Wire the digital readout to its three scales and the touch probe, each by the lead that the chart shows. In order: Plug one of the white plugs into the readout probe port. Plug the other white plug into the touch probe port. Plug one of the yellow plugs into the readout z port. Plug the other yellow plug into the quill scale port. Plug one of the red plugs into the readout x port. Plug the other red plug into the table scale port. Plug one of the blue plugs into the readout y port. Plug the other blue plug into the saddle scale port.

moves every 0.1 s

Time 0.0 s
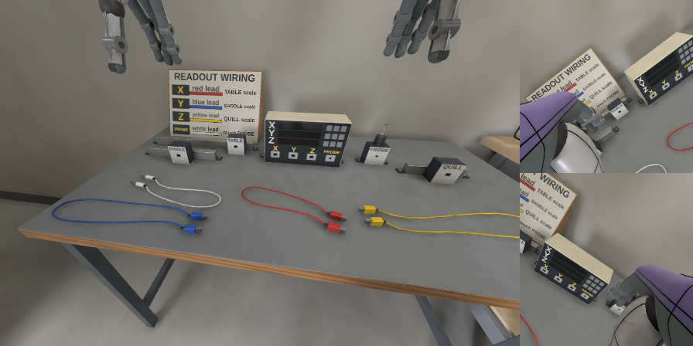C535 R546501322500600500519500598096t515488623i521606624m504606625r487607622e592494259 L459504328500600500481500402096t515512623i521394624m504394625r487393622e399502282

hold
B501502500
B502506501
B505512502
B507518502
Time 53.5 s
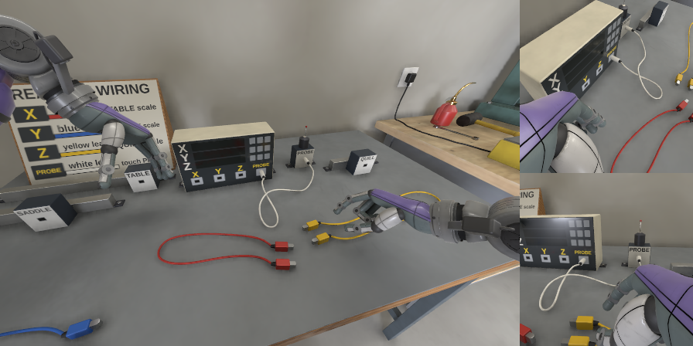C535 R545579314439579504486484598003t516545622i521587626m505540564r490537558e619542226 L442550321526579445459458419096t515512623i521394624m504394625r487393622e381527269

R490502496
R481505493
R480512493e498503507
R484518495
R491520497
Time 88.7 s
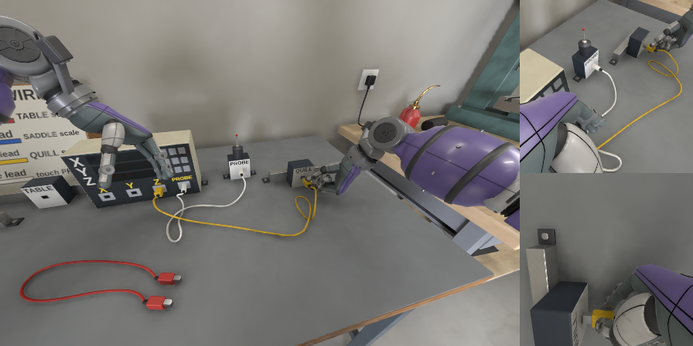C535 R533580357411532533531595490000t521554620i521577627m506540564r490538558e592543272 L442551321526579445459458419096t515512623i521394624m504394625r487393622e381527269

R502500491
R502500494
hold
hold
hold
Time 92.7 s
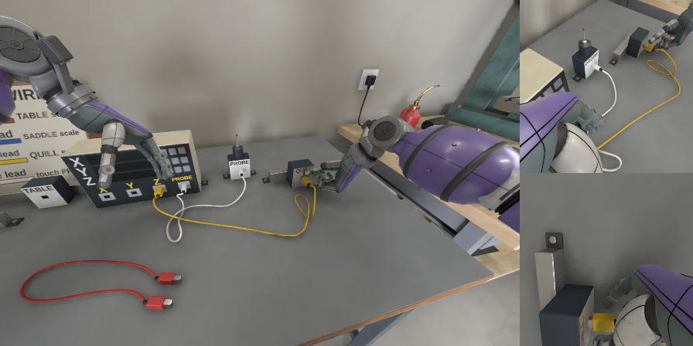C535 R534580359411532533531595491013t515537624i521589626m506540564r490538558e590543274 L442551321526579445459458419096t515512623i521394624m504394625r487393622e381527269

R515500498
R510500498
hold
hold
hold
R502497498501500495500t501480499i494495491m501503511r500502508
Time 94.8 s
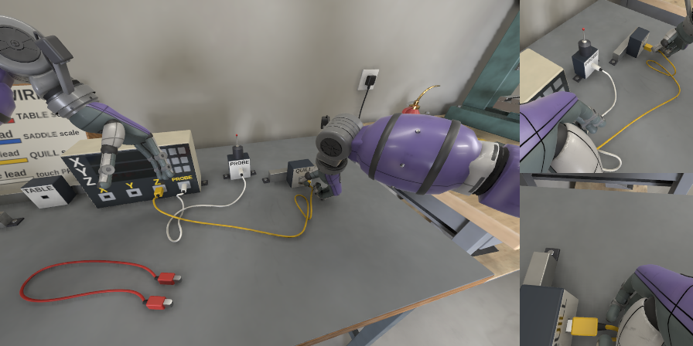C535 R533587355448577538583556501005t518531605i519560606m506543573r490540565e584532279 L442551321526579445459458419096t515512623i521394624m504394625r487393622e381527269

Rt500498501i499505502m500501502r500500501
hold
Rm500501502
R500501501t500504500i500495500m500500501
R500501503500500501500t500504500i500495500
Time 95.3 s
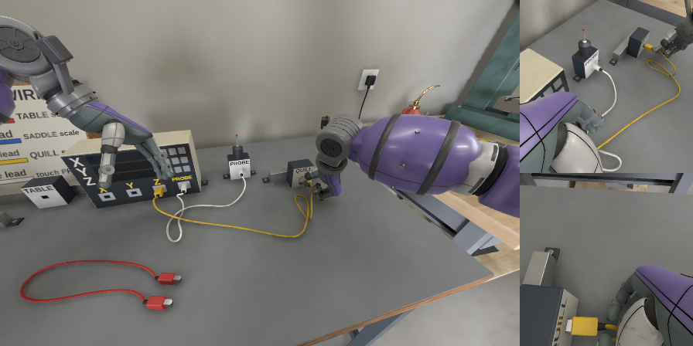C535 R533587355448577538583556501010t518530606i518564608m506544574r490540566e584532279 L442551321526579445459458419096t515512623i521394624m504394625r487393622e381527269

R499501503t500504500i500495500
R499501502t500503500i501495500
Ri501495500
Rt500502500i500495500
Rt500502501i500495500
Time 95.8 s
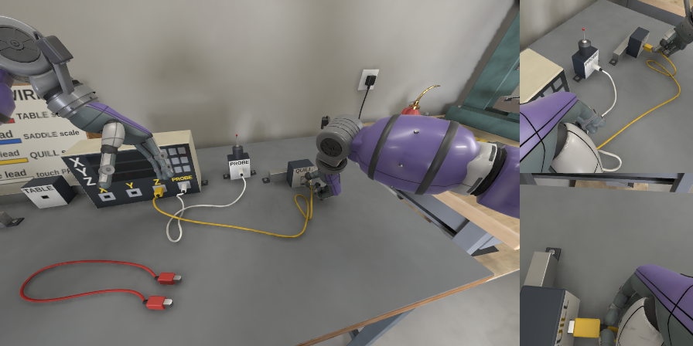C535 R533587355447576538582557501000t517535606i519555608m506543574r490540566e583533279 L442551321526579445459458419096t515512623i521394624m504394625r487393622e381527269

Rt500498500i500499499
Rt501502499i501496498m500500499r500500499
Rt501506497i501493496m500500497r500500497
Rt501507497m500500497
Rt502507496i502493496m500500497r500500497
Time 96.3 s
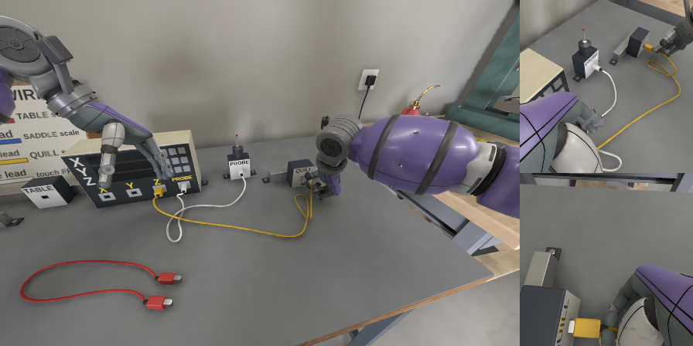C535 R532587355447576538582557501000t517536606i519553608m506544571r490540564e583533279 L442551321526579445459458419096t515512623i521394624m504394625r487393622e381527269

Rm500500497r500500497
R499500502t501505498i501495498m500500497
R498499505m500500497r500500497
R496499507t501506497i499494497m500500497
R496499509t502507497i500493496m500500497r500501497
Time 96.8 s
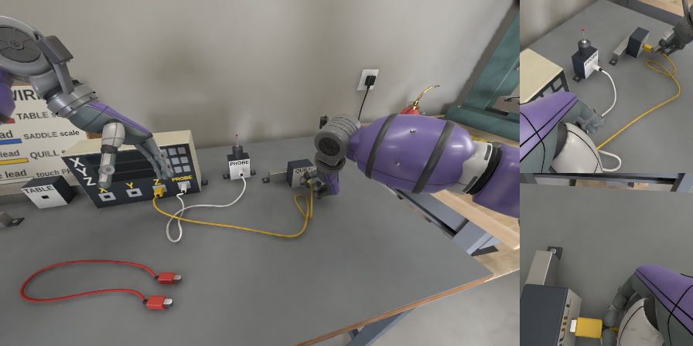C535 R532587356447576537582557501000t515536606i519553608m506544567r490540559e582533280 L442550321526579445459458419096t515512623i521394624m504394625r487393622e381527269

R496498510t503508497i501492496m500500497
R496498512r500501498
R496498514m500501498r500501498
R495499515
R495499514
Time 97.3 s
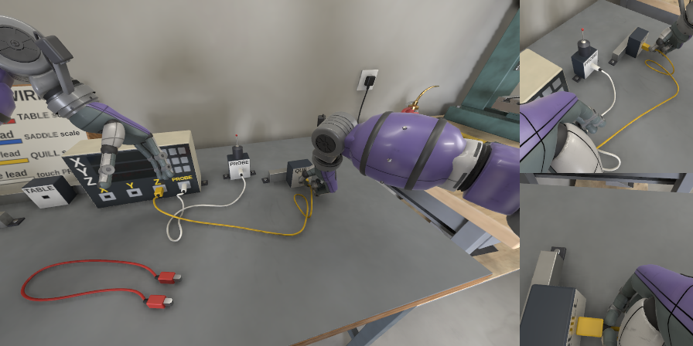C535 R531587358448577537583556500000t515537605i519554607m506545563r490542556e580533282 L442550321526579445459458419096t515512623i521394624m504394625r487393622e380528270

Rr500501500
R496500512
R498500508
R499500504e500496500
R500500500500499500500
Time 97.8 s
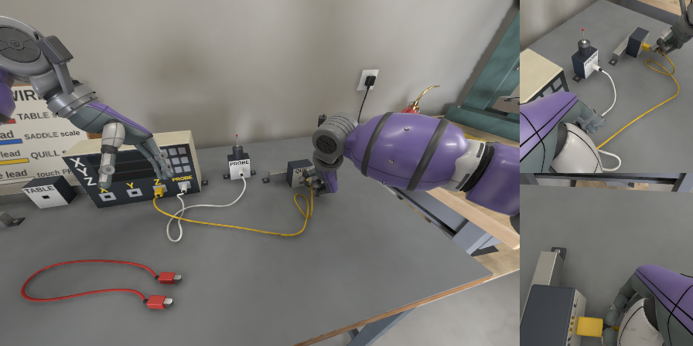C535 R532587358447576538582557501000t515537606i519554607m506545563r490543556e581532280 L442551321526579445459458419096t515512623i521394624m504394625r487393622e380527269

R500501499
R499501499
hold
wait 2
Rt503503498i501497497m500500502r500499502
R499500500t502495500i499507499m500500504r500498506
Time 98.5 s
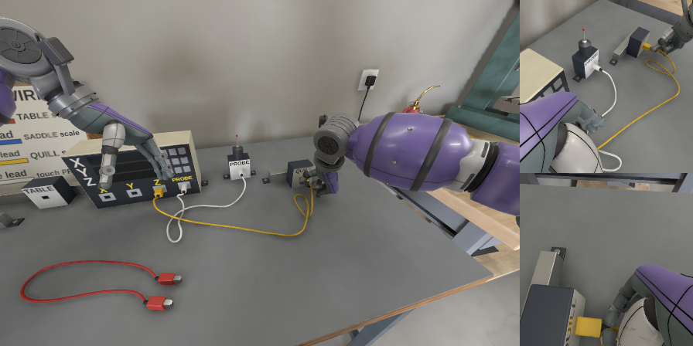C535 R532587357447576537582557501000t516537606i519554608m507545563r490543557e582532280 L442551321526579445459458419096t515512623i521394624m504394625r487393622e381527269

Rt501489502i498514500m500498508r500498508
Rt500489501i498515501m500499509r500498507
Rt501489501i499509501r500500504
R501501501t500496500m499501506r500500502
Rt500499500m499501505
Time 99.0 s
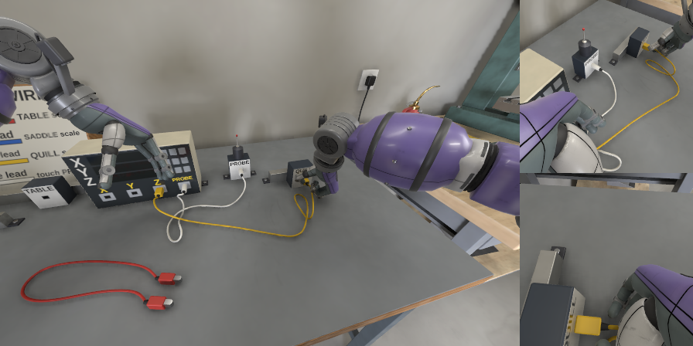C535 R531587357447576537582557501017t517524607i517569608m507543572r490540565e582532280 L442551321526579445459458419096t515512623i521394624m504394625r487393622e381527269

R501500501t500502500
R504494499m500501503
R508487497i500499500
R511480494m500500501
R511474491m500500498
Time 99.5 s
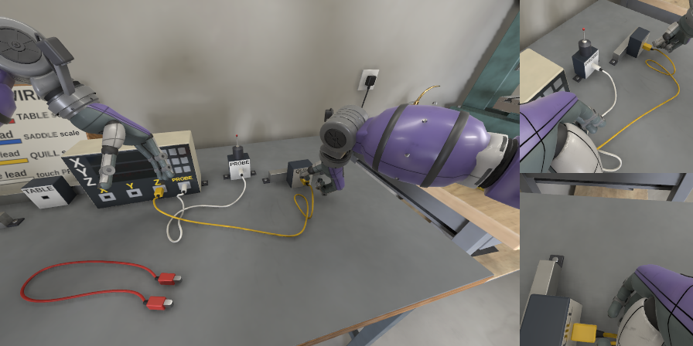C535 R535582356447576537582557501016t517525607i517569608m506544577r490540566e584529278 L442551321526579445459458419096t515512623i521394624m504394625r487393622e381527269

R510470486
R508469481m500500498
R506473479
R505479480
R503488488
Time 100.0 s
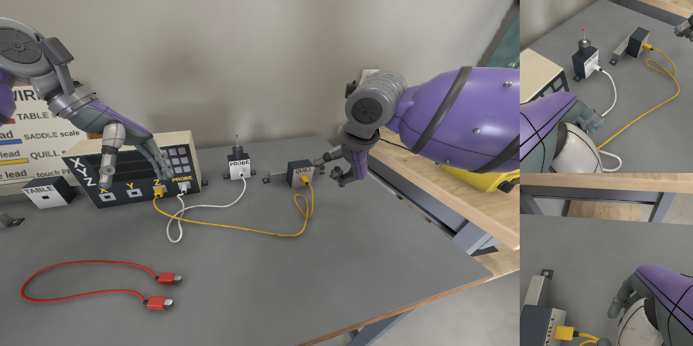C535 R539567346447576538582557501016t517526607i517568608m506544575r490540566e592523272 L442551321526579445459458419096t515512623i521394624m504394625r487393622e381527269

hold
hold
hold
R501496499500496500500
R503491497501491499500
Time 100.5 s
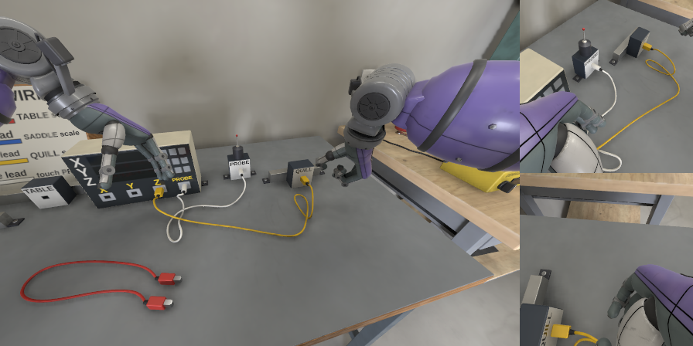C535 R539565345446576536582557503016t517526607i517568608m506544575r490540566e593522271 L442551321526579445459458419096t515512623i521394624m504394625r487393622e381527269

R507486492502488498500
R512483487502487498500
R519479480502485498500
R524476474502483498500
R527476469502483498500
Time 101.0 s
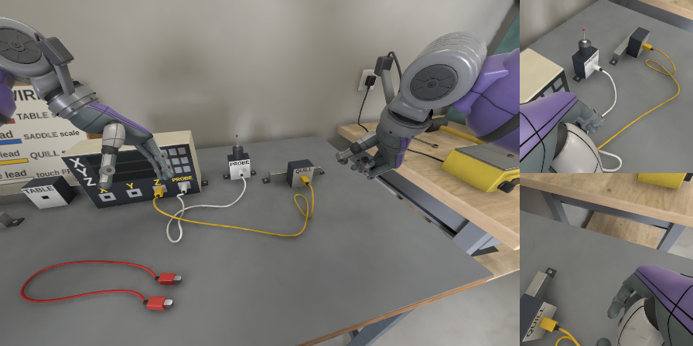C535 R547555335441577524581553527016t517526607i517568608m506544575r490540566e603519261 L442551321526579445459458419096t515512623i521394624m504394625r487393622e381527269

R528477468502484499500e525494463
R530477466502484499500
R530478465502485499500
R530479465501485499500
R529479466501485499500
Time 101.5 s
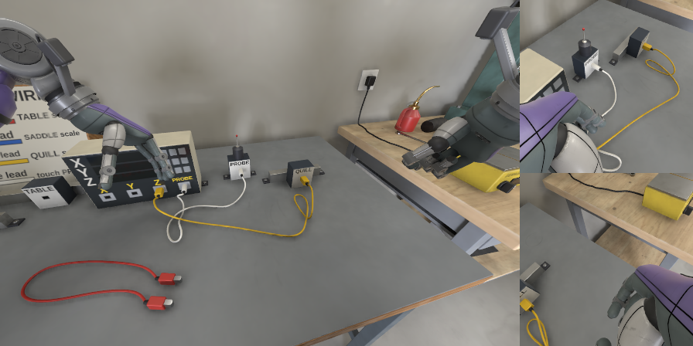C535 R563543316438578510570549551016t517526607i517568608m506544575r490540566e615519240 L442551321526579445459458419096t515512623i521394624m504394625r487393622e381528269

R530479465502484499500
R530481465503484499500
R526483469503483499500
R523485474502483499500
R518489481502484500500
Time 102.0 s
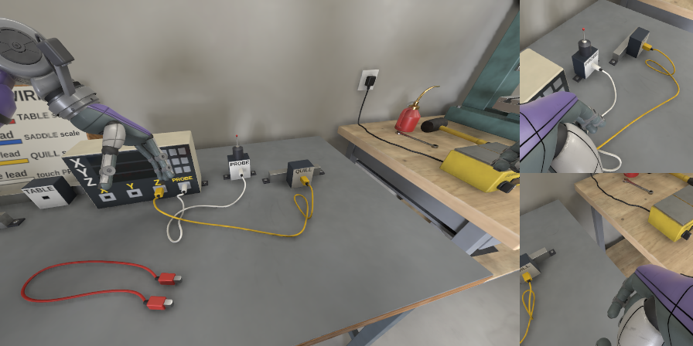C535 R578533298439579495552545573016t517526607i517568608m506544575r490540566e620522222 L442551321526579445459458419096t515512623i521394624m504394625r487393622e381528269

R511494488502486500500
R506496493502489500500
R503498497501492500500
R502499499500495500500
R500500500
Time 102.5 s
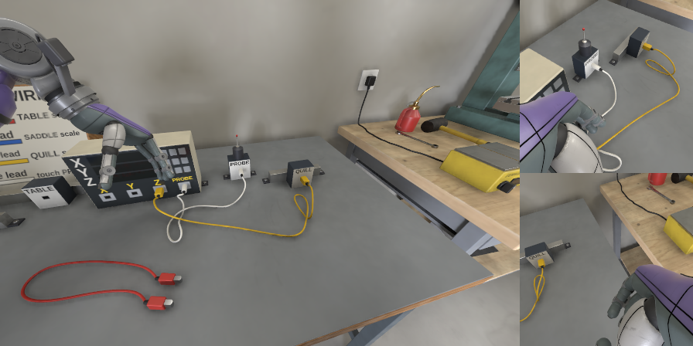C535 R582531294441579486537542583016t517526607i517568608m506544575r490540566e620523219 L442551321526579445459458419096t515512623i521394624m504394625r487393622e381528269

hold
hold
B499501500
B494503500
B483507500
B471513500
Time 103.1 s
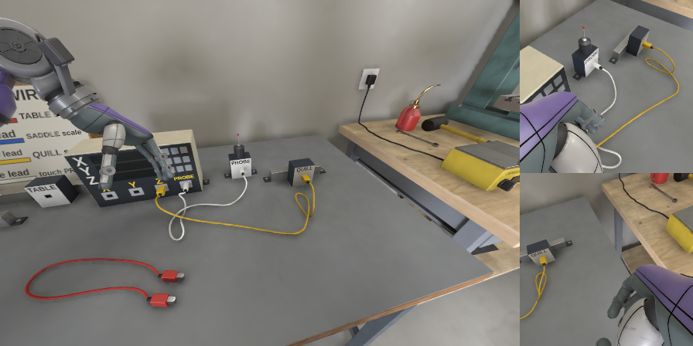C535 R581531294440579485537543582016t517526607i517568608m506544575r490540566e620523218 L442551321526579445459457420096t515512623i521394624m504394625r487393622e380527268

B461518500
B452522500
B446524500
B444525500
B444525500
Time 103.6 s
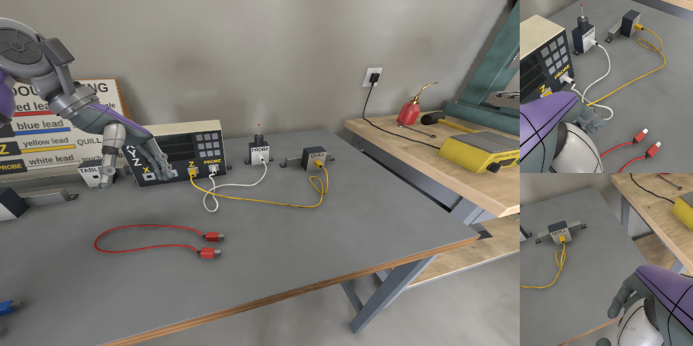C535 R581531294441579486537543583016t517526607i517568608m506544575r490540566e621523220 L442551321526579445459458419096t515512623i521394624m504394625r487393622e381528269

B445524500
B452522500
B460518500
B469514500
B479509500
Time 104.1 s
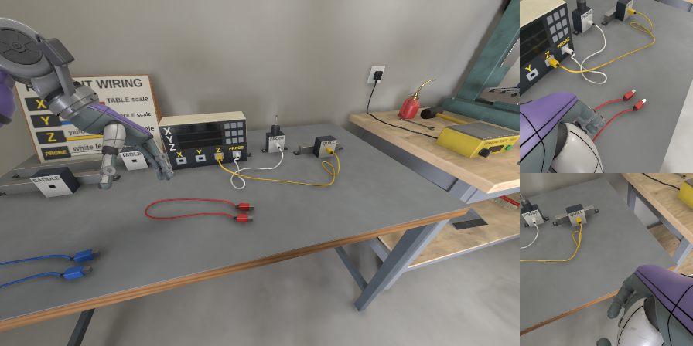C535 R581531294441579486537542583016t517526607i517568608m506544575r490540566e621523220 L442551321526579445459458419096t515512623i521394624m504394625r487393622e381528269

B491504500
hold
hold
hold
hold
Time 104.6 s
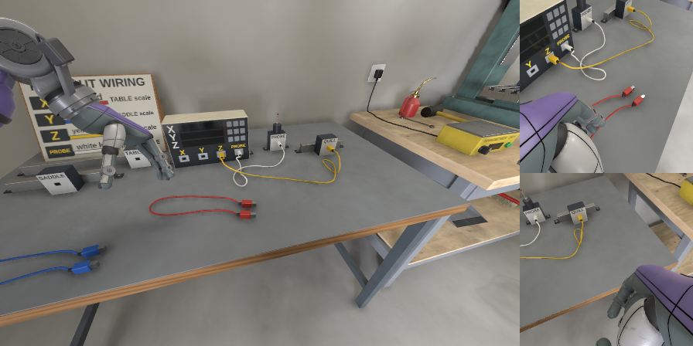C535 R581531294441579486537543582016t517526607i517568608m506544575r490540566e620523219 L442551321526579445459457419096t515512623i521394624m504394625r487393622e380527268

hold
hold
hold
Li499500500m500505500r500501500
Li497500500m500529496r500518501
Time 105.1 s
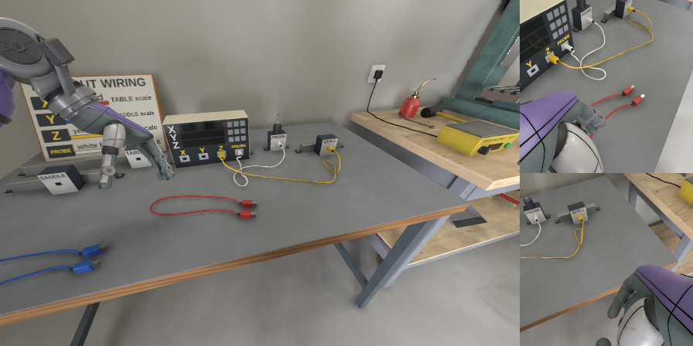C535 R581531294441579486537543583016t517526607i517568608m506544575r490540566e620523219 L442551321526579445459458419096t515512623i520394624m504398625r487394622e381528269

Li496500500m501553477r500547490
Li495500500m502552460r502562461
Lm502530456r503543450
Lm501510472r502517458
Lm500501489
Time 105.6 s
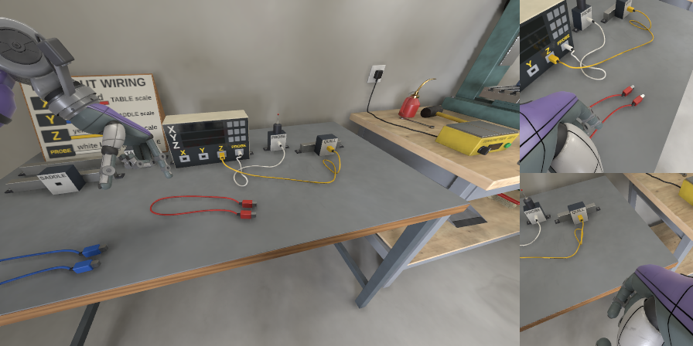C535 R581531294441579486537543583016t517526607i517568608m506544575r490540566e620523219 L442551321526579445459458419072t515512623i515395624m506456576r490460570e381528269

Lm500501497r500500493
Lr500500498
Lt500489501i506504501m500503490r500503492
Lt499476502i506507502r500503492
Lt500462501i505508502m499502491
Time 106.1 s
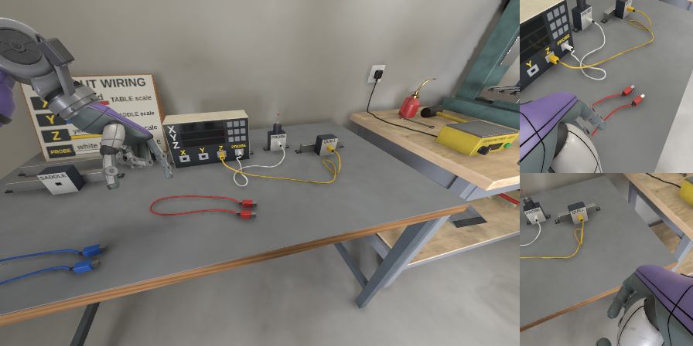C535 R581531294441579486537543583016t517526607i517568608m506544575r490540566e620523219 L442551321526579445459458419051t515495625i520400625m506459566r490462560e381528269

Lt500458498i501509501
Lt501466497i500508500
Lt502480497i500507500
Li500506500
Li500504500
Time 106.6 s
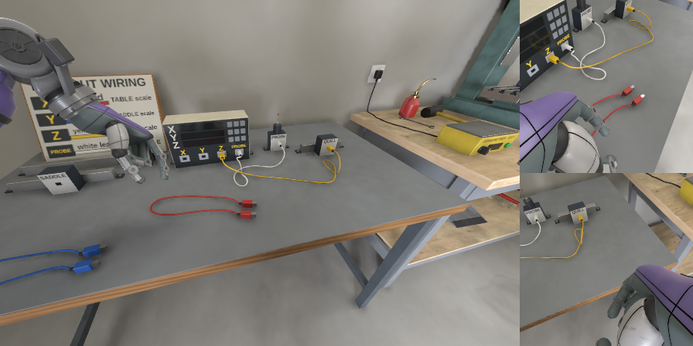C535 R581531294441579486537543583016t517526607i517568608m506544575r490540566e620523219 L442551321526579445459458419004t516456622i521412626m505459564r490463559e381528269

Lt500499500
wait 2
L501500500502497498500
L502502500505493496500
L506505501507491495500
L512507502508489495500
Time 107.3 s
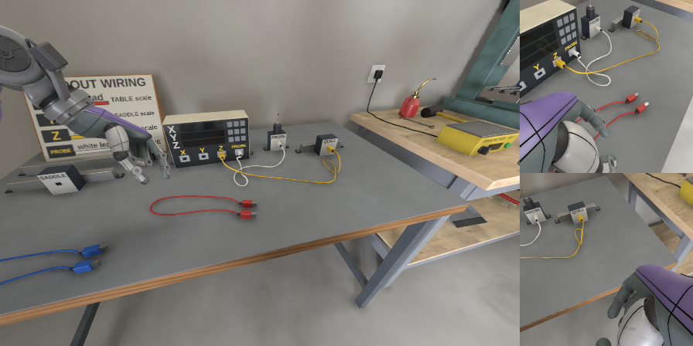C535 R581531294441579486537543583016t517526607i517568608m506544575r490540566e621523219 L444552321535581453464465414003t516455622i521413626m505459564r490463559e378528264

L519511504509488494500
L525515505510487494500
L529518506511486494500
L532520507512486495500
L534523507512487496500
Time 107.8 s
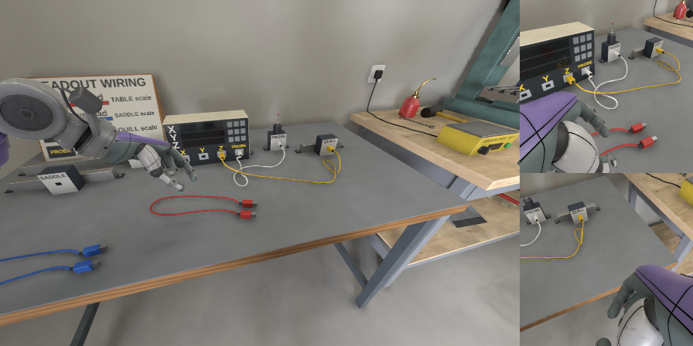C535 R581531294441579486537543583016t517526607i517568608m506544575r490540566e620523219 L458561325551583480484486402003t516455622i521413626m505459564r490463559e376531260

L534524507511487496500
L533526506512486496500
L529525505512487497500
L523523504511488498500
L516519503510489498500
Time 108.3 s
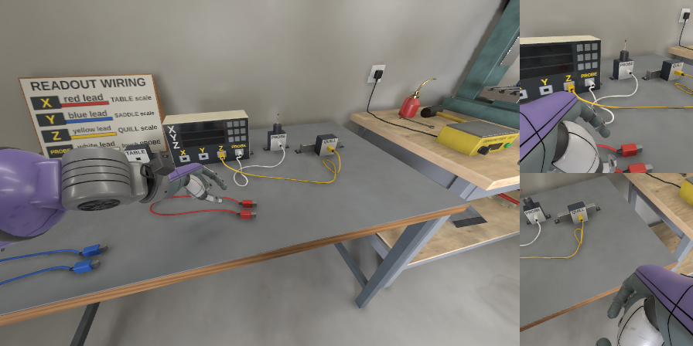C535 R581531294441579486537543583016t517526607i517568608m506544575r490540566e620523219 L475574329557581510507507401003t516455622i521413626m505459564r490463559e380536268

L511517502508492499500e509509514
L507514501506494499500
L503508501
hold
hold
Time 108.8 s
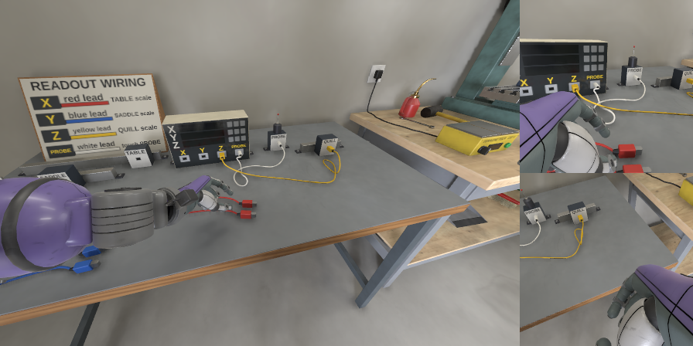C535 R581531294441579486537543583016t517526607i517568608m506544575r490540566e620523219 L478579330557579522517516403003t516455622i521413626m505459564r490463559e383540272

hold
L510502499
L519505498500500501500
L521512498
L517519499
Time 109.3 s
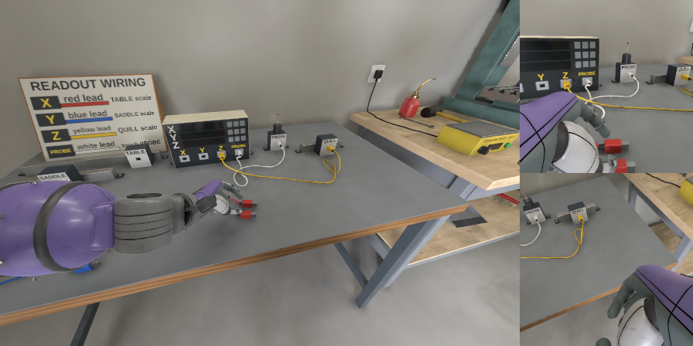C535 R581531294441579486537543583016t517526607i517568608m506544575r490540566e620523219 L485583330557579522516516403003t516455622i521413626m505459564r490463559e387543278

L510521499
L504520500
L501516500
L500511500
L500506500
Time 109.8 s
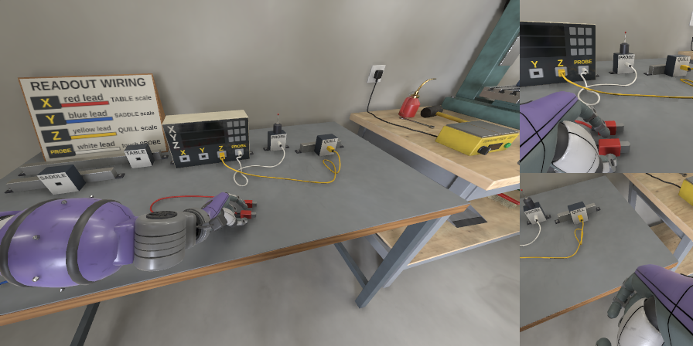C535 R581531294441579486537543583016t517526607i517568608m506544575r490540566e620523219 L487591330557579522516516403003t517454622i521413626m505459564r490463559e390548280

hold
hold
Lt499500500i500506500
Lt499499500i500517500
Lt501489495i501517500
Lt501485491i500515499
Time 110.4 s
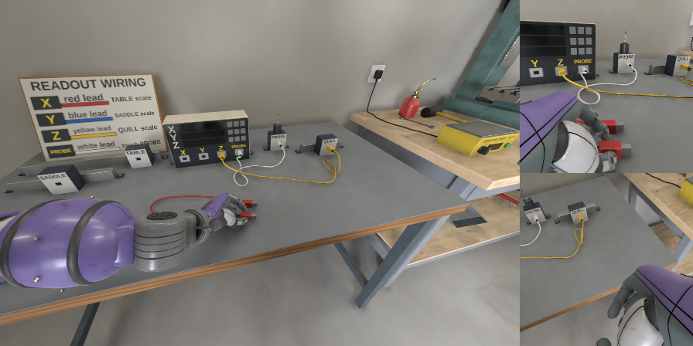C535 R581531294441579486537543583016t517526607i517568608m506544575r490540566e620523219 L487592330557579522516516403000t517451621i522426626m505459564r490463559e390549280

Lt502482488i500515498
Lt502482488i499517498
Lt504482488
Lt505483490
Lt506483492
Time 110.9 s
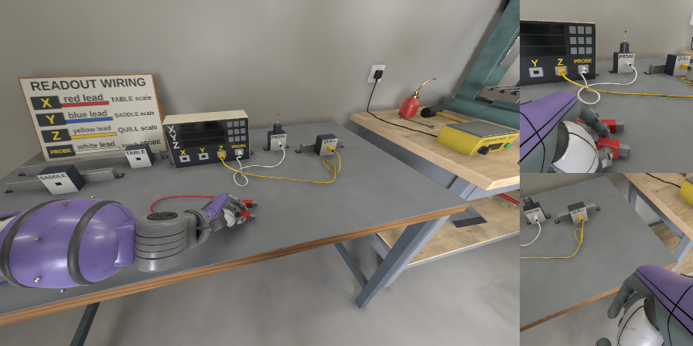C535 R581531294441579486537543583016t517526607i517568608m506544575r490540566e620523219 L487592330557579522516516403000t516447618i522424627m505459563r490463559e390549280

Lt508484493
Lt508484493
hold
hold
hold
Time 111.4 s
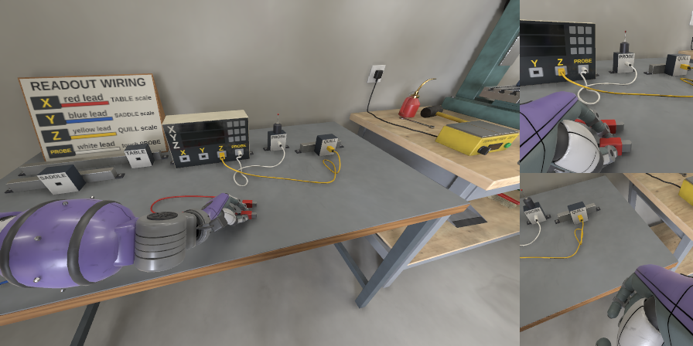C535 R581531294441579486537543583016t517526607i517568608m506544575r490540566e620523219 L487592330557579522516516403000t521447620i522424628m505459563r490463559e390549280

L499492501499499500500
L498484501498498500500
L498483502496494500500e504489507
L497486503493490500500
L496486504490488500500
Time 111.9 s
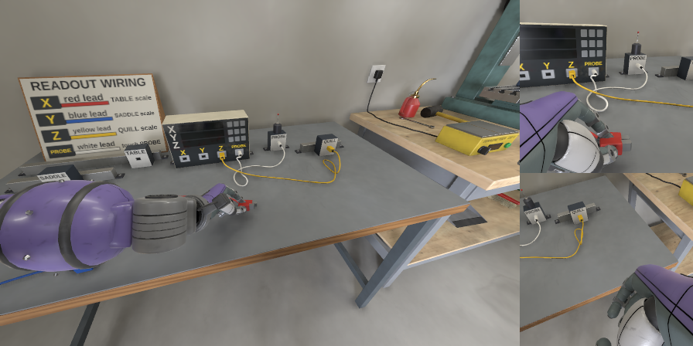C535 R581531294441579486537543583016t517526607i517568608m506544575r490540566e620523219 L486585331554581522527507404000t521447620i522424628m505459563r490463559e392545282

L494486505488486500500
L492486506488485499500
L491488507489485499500
L489489508489485498500
L488489510488485497500
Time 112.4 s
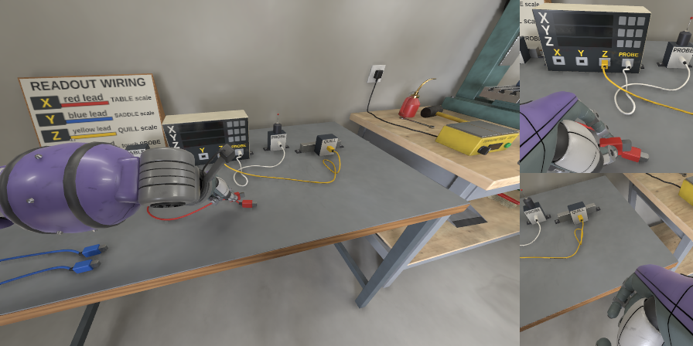C535 R581531294441579486537543583016t517526607i517568608m506544575r490540566e620523219 L481578334551584518553486416000t521447620i522424628m505459563r490463559e396540287

L487490511488485496500
L486492511489485496500e503491503
L485493511489485496500e499491501
L484493512490486495500
L484494513490485494500
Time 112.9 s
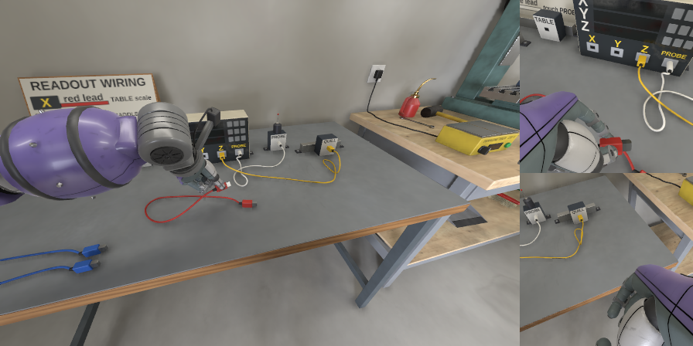C535 R581531294441579486537543583016t517526607i517568608m506544575r490540566e620523219 L474574340554583515569467436000t521447620i522424628m505459563r490463559e396536288

L483496514490485494500
L483497514491485493500
L482497514491485492500
L481498514492485492500
L481499514492485492500
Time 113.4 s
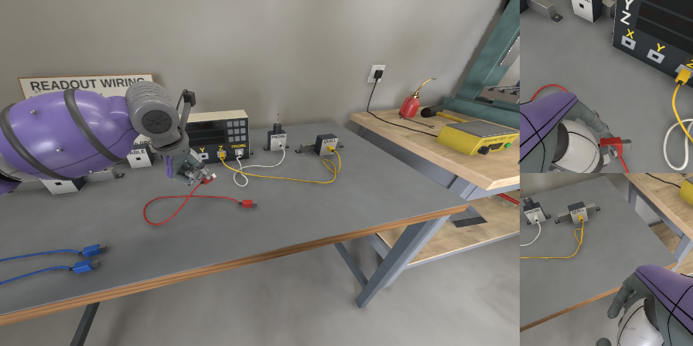C535 R581531294441579486537543583016t517526607i517568608m506544575r490540566e620523219 L464572347560578517578447465000t521447620i522424628m505459563r490463559e395536287

L481500514493485491500
L481500515493485491500
L482501515494485491500
L482502515494485490500
L482503515495485489500e496499496
